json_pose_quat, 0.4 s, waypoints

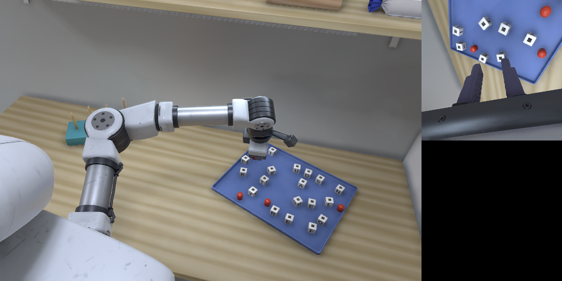R 812 -174 164, 38 1 -92, -91 -17 -38, 29. Base. Camera 91 -289 867, 69 26 -68, 36 -93 2
{"arm": {"position": [0.812, -0.174, 0.164], "rotation": [0.130, -0.750, 0.631, -0.146], "gripper": 0.029}, "base": [0.000, 0.000, 0.000]}

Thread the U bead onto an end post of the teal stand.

{"arm": {"position": [0.858, -0.222, 0.120], "rotation": [0.089, -0.905, 0.376, -0.179]}}
